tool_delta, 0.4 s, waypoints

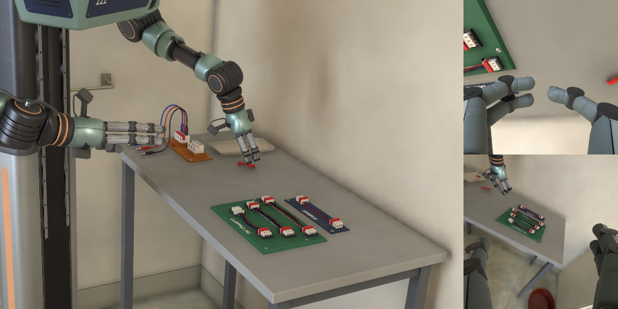R -157 456 1287, 78 29 56, 62 -45 -64, 126, tips 0 -75 146, 12 74 147, -12 74 147. L 88 648 1738, 34 94 5, -24 3 97, 14, tips 0 16 129, 12 -15 131, -12 -15 131. Base. Camera 736, 2 34 94, 100 -6 0

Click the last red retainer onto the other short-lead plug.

R500500501500500500500 L448657523479503546499t500499500i500501500m500501500 B500500500
